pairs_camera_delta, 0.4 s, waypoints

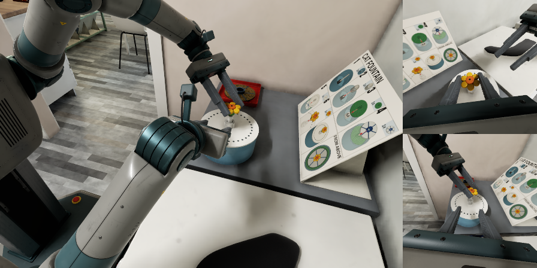R 37 -14 581, 35 -13 93, 91 30 -30, 54. L 94 -79 675, 52 85 -2, -73 44 -52, 51. Base. Camera 552, 3 -74 -67

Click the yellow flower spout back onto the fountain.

R: position x=+1 y=+0 z=+1 | L: position x=+0 y=-1 z=+1 grip=-10 | base forward=+0 left=+0 turn_left=+0.0
